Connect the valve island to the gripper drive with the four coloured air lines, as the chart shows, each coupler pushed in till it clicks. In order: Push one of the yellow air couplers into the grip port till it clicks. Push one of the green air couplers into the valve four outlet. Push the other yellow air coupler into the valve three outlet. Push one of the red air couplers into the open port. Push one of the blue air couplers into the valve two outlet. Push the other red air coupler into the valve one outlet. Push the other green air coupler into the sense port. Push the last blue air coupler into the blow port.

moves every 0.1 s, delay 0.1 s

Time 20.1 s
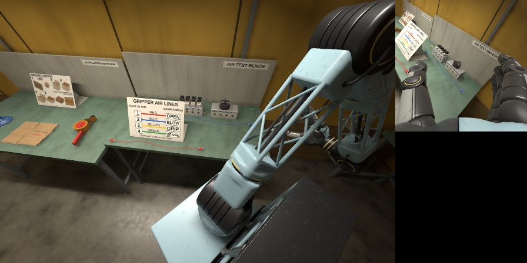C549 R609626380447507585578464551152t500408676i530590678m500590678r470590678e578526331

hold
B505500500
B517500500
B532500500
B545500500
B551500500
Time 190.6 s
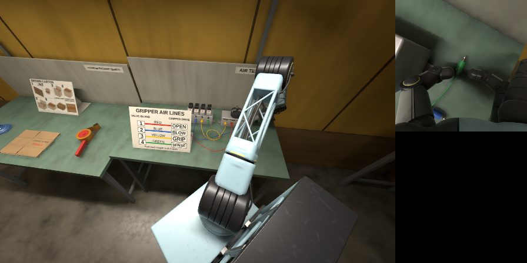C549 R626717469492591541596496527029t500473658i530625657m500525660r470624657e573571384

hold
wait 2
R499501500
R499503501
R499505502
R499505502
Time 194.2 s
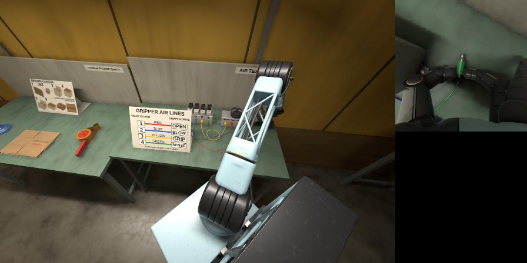C549 R626724470493591541596495527010t500480657i530622659m500513659r470624658e575575386

Rt500518491i500492506m500474483r500492506
Ri500492506r500492506
Ri500492506m500473482
Ri500492505m500472480r500492506
Ri500492505
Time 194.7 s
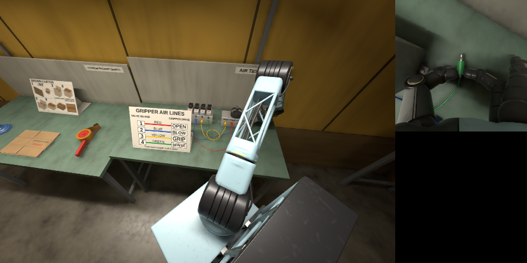C549 R626723470494591542596494527009t500482657i530611668m500514660r470621660e575575386

Rt500513493i500497502m500478486r500495504
Rt500504498i500503499m500492496r500498501
Rt500499500i500505497m500500501r500501500
Rm500501500
R499501500t500499500r500499501
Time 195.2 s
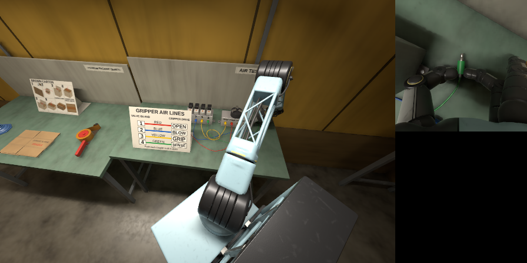C549 R626723470494591542596495527011t500481657i530609669m500515661r470622659e575575386

Rt500499500m500501500r500500499
Rt500497500m500503500r500499500
Rt500492500i500505496m500508499r500501499
Ri500509493m500508499r500502498
Rt500496501i500511492m500505500r500503497
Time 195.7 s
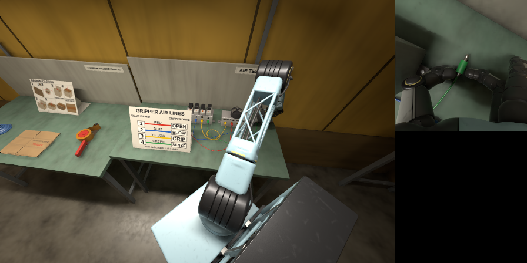C549 R626723470494591542596494527021t500476657i530613667m500521660r470621660e575574386

Rt500500501i500509493m500501500r500503497
Rt500501500i500505495r500504496
hold
R500498500i500503497r500504495
R500496500r500505495
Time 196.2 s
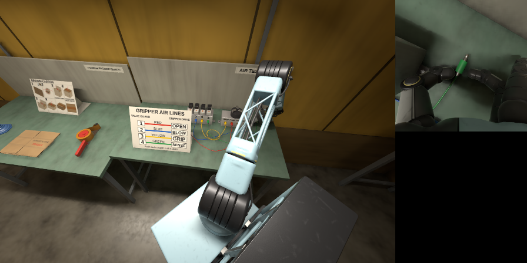C549 R626723470494591541596495527026t500474657i530620661m500523660r470622659e575574386

R500496500i500505496
Ri500505496
Ri500503497r500505496
hold
R500500500i500502498r500502498
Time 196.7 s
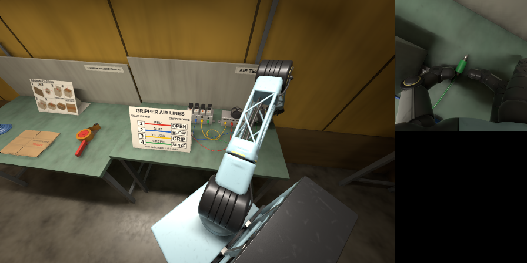C549 R626722470493591541596496527026t500474657i530623659m500523660r470625657e575574386

R499501502500497500500r500499500
R499501504500495500500r500499501
R499502504500494500500
R499503504500494500500
R499504502500496500500
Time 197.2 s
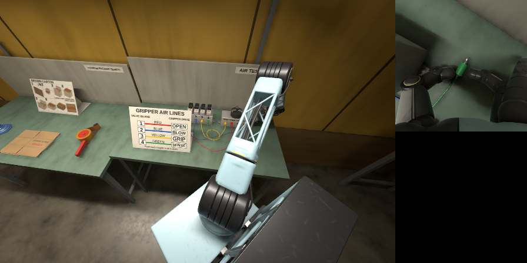C549 R625723472490591541594496534026t500474657i530623659m500523660r470625656e576576386

R499504501
R500504500
R500505500t500500501r500499501
R500500500
Rt500500502
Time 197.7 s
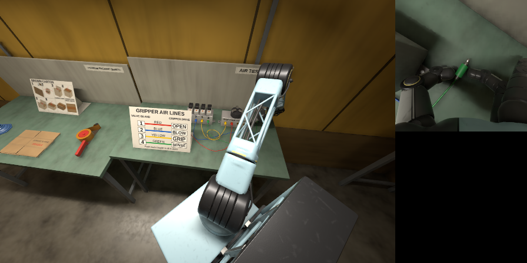C549 R625724472489591540593496536025t500475657i530623659m500523660r470626656e577577387

hold
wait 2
Rr500499500
Rt500502501i500502498m500498500r500499501
Rt500504500m500495500
Rt500504500
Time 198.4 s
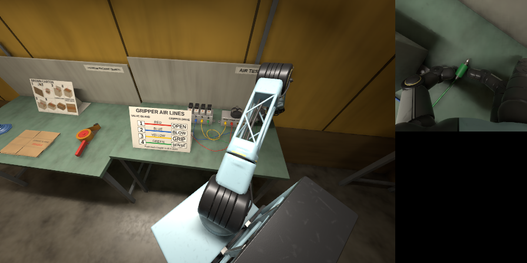C549 R625724472489591540593496536022t500477658i530622659m500522660r470626656e576577386

Rt500504500m500495500
Rm500495500
Rt500498500m500498500
Rt500505497i500500499m500489494r500497502
Rt500512493i500497502m500480487r500494505
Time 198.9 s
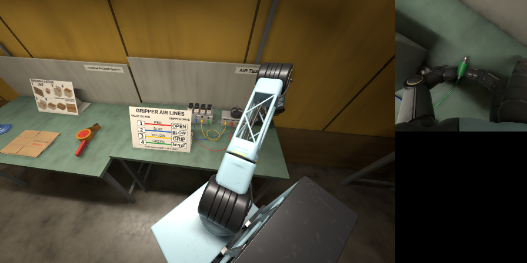C549 R625724472489591540593495536015t500479658i530622659m500517660r470625657e576577386

Rt500517490i500494505m500475482r500493506
Rt500515491i500494505m500477485r500493506
Rt500517490i500495503m500475484r500493506
Rt500518490i500496503m500474484r500493506
Ri500496502r500492506
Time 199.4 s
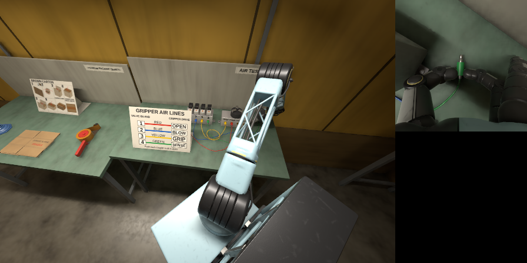C549 R625724472489591541593495536010t500481657i530611668m500514659r470623658e576577386

R499500500i500494503m500473483
R499495500
R499489499i500493504m500473481r500492506
R501480496i500492504r500492506
R504473490t500514492i500492504m500477486r500492505
